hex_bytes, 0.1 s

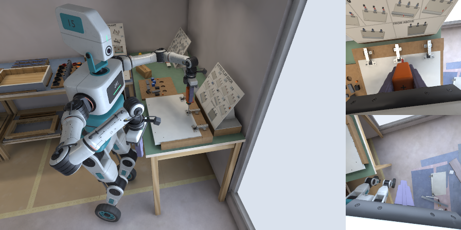R -138 748 632, 0 100 0, -19 0 -98, 0. L 118 843 1189, 0 100 0, 24 0 -97, 42. Base. Camera 1028, 1 64 77, 100 -1 0

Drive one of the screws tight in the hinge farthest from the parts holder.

800800800800800800FFF800800800800800800FD2800800800
